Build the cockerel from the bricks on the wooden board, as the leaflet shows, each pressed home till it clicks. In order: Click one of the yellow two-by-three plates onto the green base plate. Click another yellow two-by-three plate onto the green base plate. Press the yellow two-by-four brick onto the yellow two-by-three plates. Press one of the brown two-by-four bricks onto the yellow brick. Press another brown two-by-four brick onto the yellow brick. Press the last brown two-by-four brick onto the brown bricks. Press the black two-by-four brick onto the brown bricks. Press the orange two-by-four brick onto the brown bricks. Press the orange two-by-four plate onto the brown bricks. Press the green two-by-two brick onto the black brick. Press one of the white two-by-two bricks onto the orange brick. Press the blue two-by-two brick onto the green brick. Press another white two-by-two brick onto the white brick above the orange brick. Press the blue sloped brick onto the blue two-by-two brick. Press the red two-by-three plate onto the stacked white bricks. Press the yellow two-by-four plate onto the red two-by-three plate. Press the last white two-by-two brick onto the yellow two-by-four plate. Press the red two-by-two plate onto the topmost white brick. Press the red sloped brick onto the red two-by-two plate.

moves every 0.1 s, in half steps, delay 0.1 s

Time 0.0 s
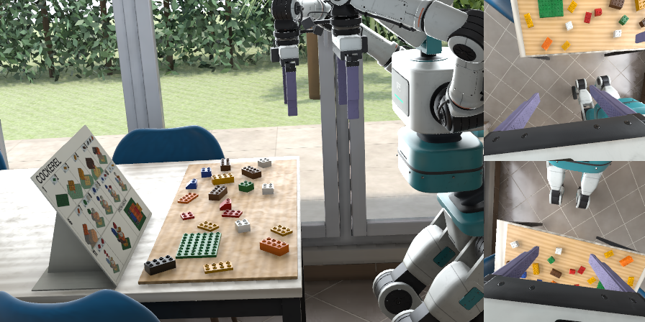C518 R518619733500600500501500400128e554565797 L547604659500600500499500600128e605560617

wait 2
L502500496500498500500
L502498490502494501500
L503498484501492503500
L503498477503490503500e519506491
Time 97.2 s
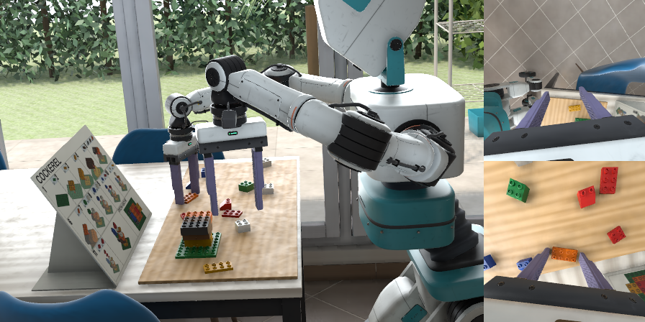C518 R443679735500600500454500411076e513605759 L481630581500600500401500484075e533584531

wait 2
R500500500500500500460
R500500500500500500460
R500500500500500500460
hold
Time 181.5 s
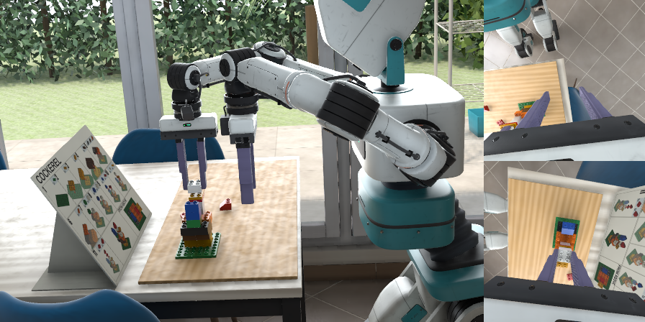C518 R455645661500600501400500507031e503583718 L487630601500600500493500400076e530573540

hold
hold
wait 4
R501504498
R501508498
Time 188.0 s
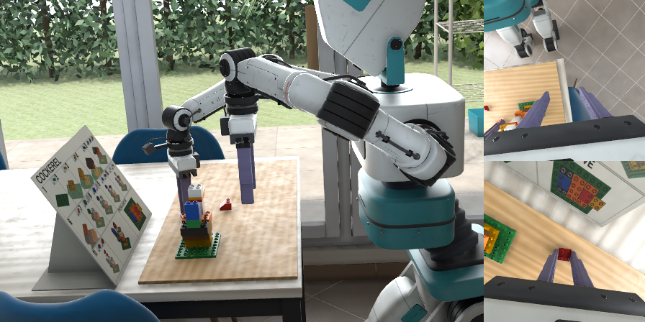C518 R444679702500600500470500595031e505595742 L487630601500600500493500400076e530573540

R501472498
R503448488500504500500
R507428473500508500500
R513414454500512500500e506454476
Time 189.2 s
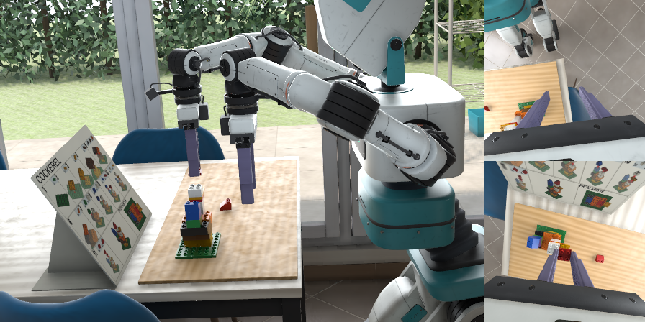C518 R456638666500600501502499600031e508574721 L487630601500600500493500400076e530573540

R508520471500508500500
R504522491
R501514498
hold
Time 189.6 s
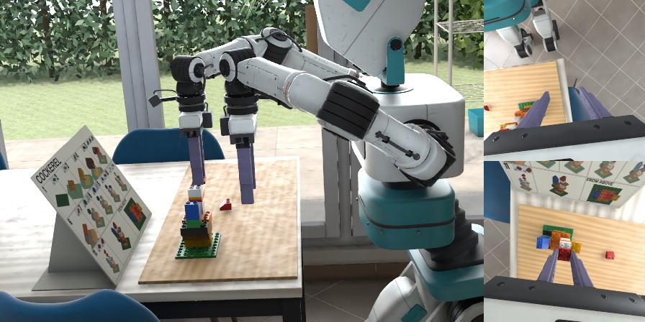C518 R458642661500600500507500600031e507574717 L487630601500600500493500400076e530573540

hold
hold
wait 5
R491502501
R485502500
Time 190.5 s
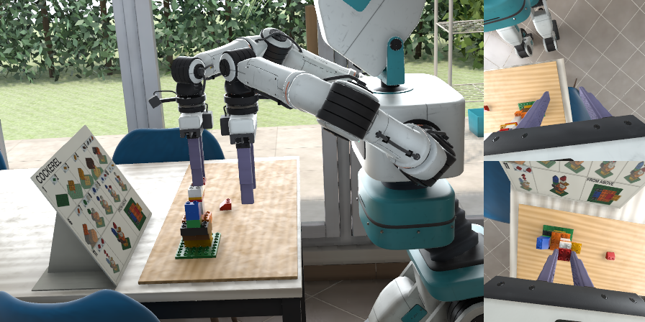C518 R457642661500600500507500600031e507575716 L487630601500600500493500400076e530573540

R487504501
hold
R497502501
R498502499
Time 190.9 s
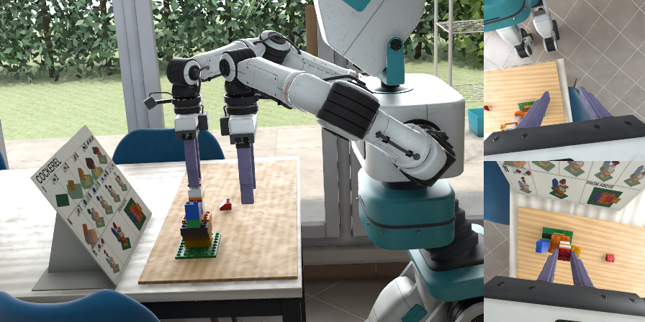C518 R455642661500600501507499600031e506576715 L487630601500600500493500400076e530573540

R498504499
R500504500
R500504500
R500506500
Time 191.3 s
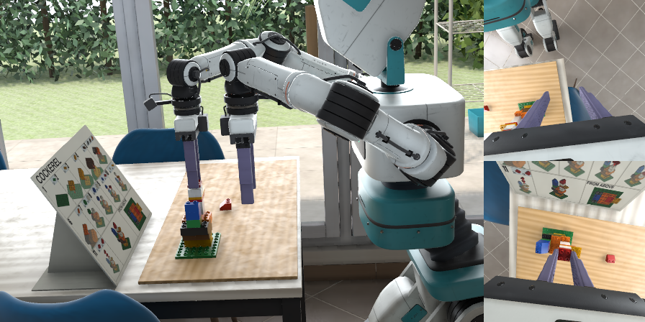C518 R455643661500600500507500600031e506576715 L487630601500600500493500400076e530573540

R500506500
R503508499498500499500
R503512499
R503514499
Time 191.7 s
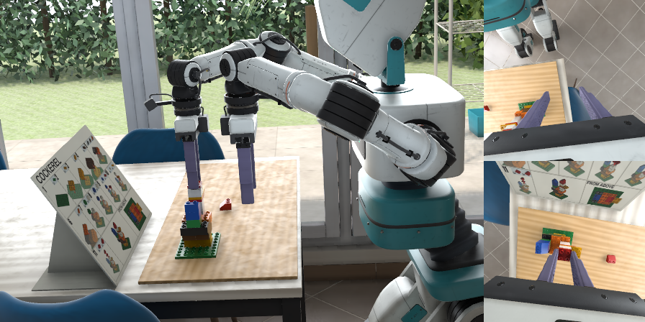C518 R455644661500600500507500600031e506576716 L487630601500600500493500400076e530573540

R503518499
R503520499
hold
hold
R501508498501500498500
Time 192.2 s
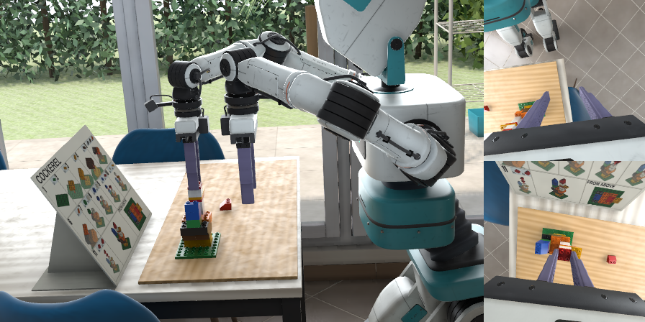C518 R455644661500600500507500600031e506576716 L487630601500600500493500400076e530573540

R500502500
hold
hold
hold
R500500500500500500513
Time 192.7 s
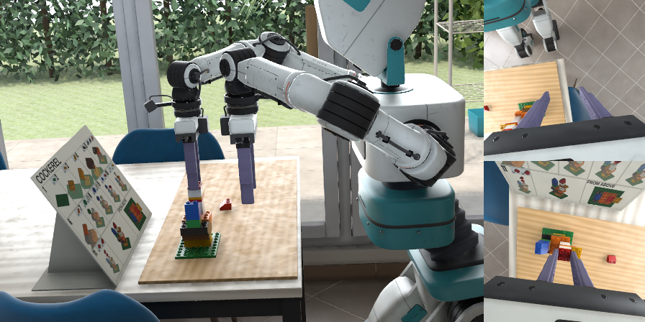C518 R455644661500600500507500600031e506577716 L487630601500600500493500400076e530574540

hold
hold
hold
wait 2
R500496500
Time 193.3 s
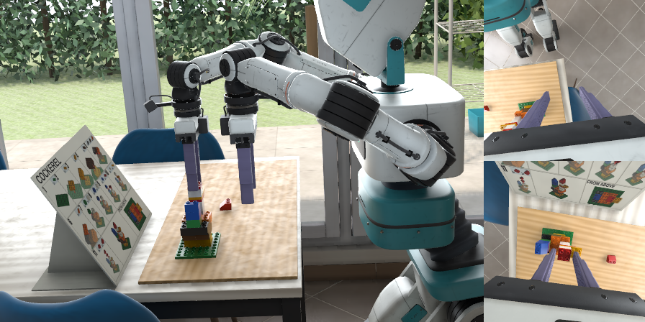C518 R455644661500600500507500600044e506577716 L487630601500600500493500400076e530573540

R502478501
R503460508
R511468540500498500500
R520490574e524480571
